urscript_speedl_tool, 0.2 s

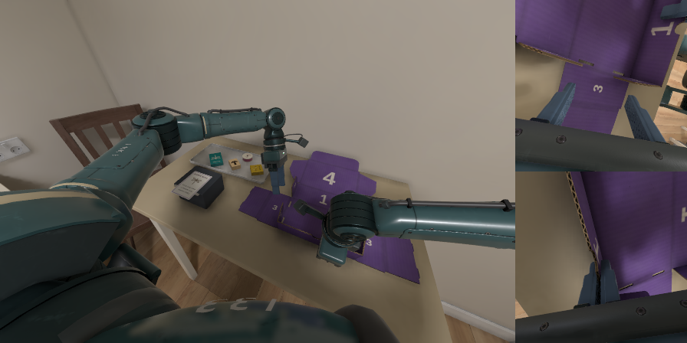R 178 428 223, 14 95 27, 41 -30 86, 3. L 70 390 398, 12 89 -44, -34 -38 -86, 70. Base. Camera 467, 0 64 77, 100 0 0

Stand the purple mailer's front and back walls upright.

speedl(in_tool([-0.001, 0.028, 0.001, 0.67, 0.03, 0.01]), a=5) # right
rq_move(249) # right
speedl(in_tool([0.016, -0.124, -0.021, 0.71, -0.56, 0.27]), a=5) # left
rq_move(93) # left
set_base([0.000, 0.000, 0.00])
